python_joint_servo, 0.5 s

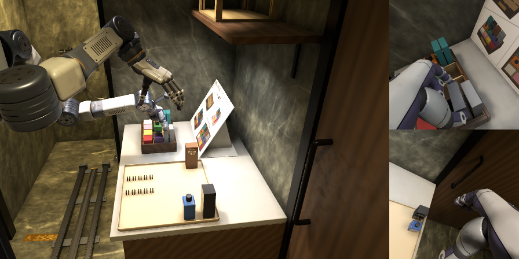R joints 92 4 -79 84 -126 93 -104, 587 91 447, 0 0 -100, 100 0 0, 96, tips 15 -12 123, 21 106 124, 4 106 125, -13 107 122, -28 104 102. L joints 8 26 10 88 -14 -81 97, 513 553 133, 37 6 -93, 16 -99 0, 31, tips 16 -16 124, 14 -78 125, 7 -45 63, -10 -43 56, -22 -42 51. Torso joints 907. Base. Camera 743 -685 772, -6 88 -47, 100 8 1
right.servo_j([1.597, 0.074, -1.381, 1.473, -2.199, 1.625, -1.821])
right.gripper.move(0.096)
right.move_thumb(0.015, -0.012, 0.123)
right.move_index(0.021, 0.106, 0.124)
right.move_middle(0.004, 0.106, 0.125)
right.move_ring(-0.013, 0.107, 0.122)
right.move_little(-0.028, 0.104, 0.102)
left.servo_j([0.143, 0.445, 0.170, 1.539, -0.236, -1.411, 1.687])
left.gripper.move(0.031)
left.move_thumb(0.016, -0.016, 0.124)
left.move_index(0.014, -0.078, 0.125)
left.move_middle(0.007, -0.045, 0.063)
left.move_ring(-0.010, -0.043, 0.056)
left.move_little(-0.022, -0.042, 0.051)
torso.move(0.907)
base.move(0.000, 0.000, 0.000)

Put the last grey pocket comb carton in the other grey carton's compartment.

right.servo_j([1.599, 0.075, -1.380, 1.473, -2.198, 1.626, -1.822])
left.servo_j([0.139, 0.450, 0.152, 1.511, -0.234, -1.385, 1.715])
left.gripper.move(0.015)
left.move_thumb(0.016, -0.028, 0.122)
left.move_index(0.016, -0.066, 0.123)
left.move_ring(-0.010, -0.043, 0.055)
torso.move(0.906)
